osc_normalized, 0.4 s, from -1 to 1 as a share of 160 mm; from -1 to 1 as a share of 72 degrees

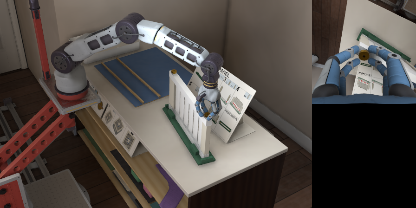R 637 -606 267, -1 0 -100, -36 93 1, 20, tips 19 -18 146, 18 18 146, -18 18 146, -18 -18 146. Base. Camera -318 -1787 1404, 41 70 -58, 86 -51 0

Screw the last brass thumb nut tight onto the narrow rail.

[0.000, 0.000, 0.000, 0.000, 0.000, -0.054, 0.82, 0.000, 0.032, 0.000, 0.000, -0.026, 0.000, 0.000, -0.026, 0.000, 0.000, 0.029, 0.000, 0.000, 0.000, 0.000]
